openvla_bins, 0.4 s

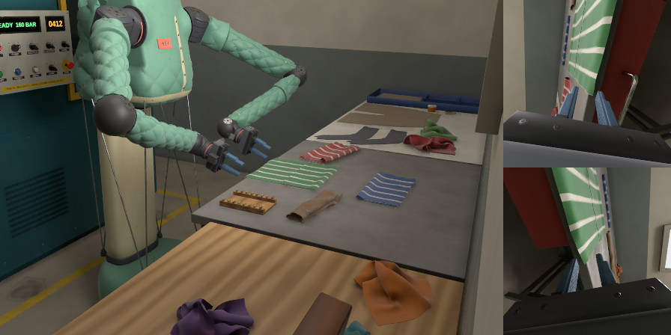R -48 3 1765, 83 48 -28, 32 -83 -45, 33. L 59 -63 1968, 78 51 -36, -31 82 48, 33. Base. Camera 1393, 2 -95 -32

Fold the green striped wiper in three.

128 131 129 126 128 127 77 129 131 128 127 130 126 77 128 128 128
